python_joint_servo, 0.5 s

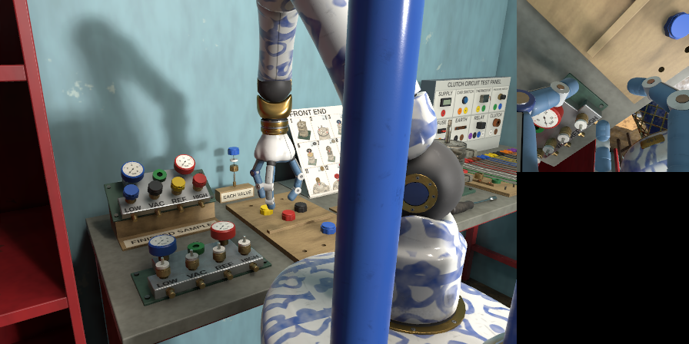R joints -51 26 -53 119 27 48 135, 441 44 110, 0 -1 -100, -89 -46 0, 62, tips 0 -39 146, 34 19 146, -34 20 147. Torso joints 514. Base. Camera -306 328 407, 91 -30 -29, -31 -95 -1
arm.servo_j([-0.893, 0.449, -0.920, 2.081, 0.473, 0.835, 2.357])
arm.gripper.move(0.062)
arm.move_thumb(0.000, -0.039, 0.146)
arm.move_index(0.034, 0.019, 0.146)
arm.move_middle(-0.034, 0.020, 0.147)
torso.move(0.514)
base.move(0.000, 0.000, 0.000)

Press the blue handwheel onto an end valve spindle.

arm.servo_j([-0.523, 0.514, -0.805, 2.095, 0.530, 0.751, 1.876])
arm.move_thumb(0.000, -0.038, 0.145)
arm.move_index(0.033, 0.019, 0.146)
arm.move_middle(-0.034, 0.019, 0.146)
